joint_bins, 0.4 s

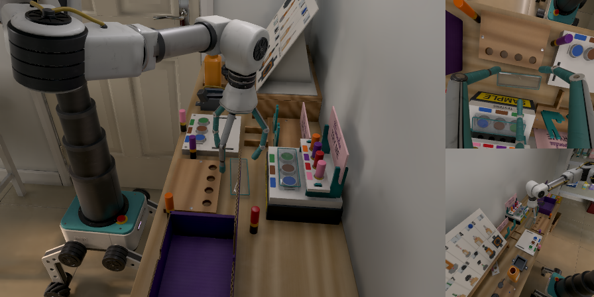R joints 87 54 -98 111 87 -83 -15, 527 -257 922, -8 0 -100, 30 95 -3, 99, tips 0 -55 199, 48 28 199, -50 29 199. Torso joints 416. Base. Camera 572 -964 1486, -8 79 -61, 99 10 1

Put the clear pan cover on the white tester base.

129 125 126 124 126 131 186 115 128 133 128 124 126 128 132 125 128 128 128 128 128
